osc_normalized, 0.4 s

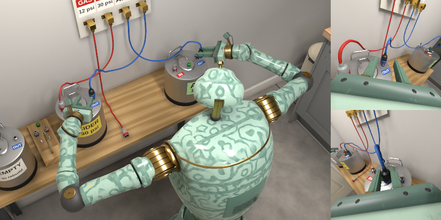R 574 -265 295, 70 65 -28, 68 -74 -1, 24. L 573 334 302, 77 -59 -23, -61 -79 -2, 44. Base. Camera -499 567 1591, 52 -31 -79, -50 -86 1

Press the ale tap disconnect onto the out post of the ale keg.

[0.259, -0.098, -0.073, -0.012, 0.033, 0.011, 0.73, 0.000, 0.000, 0.000, 0.000, 0.000, 0.000, 0.20, 0.000, 0.000, 0.000]
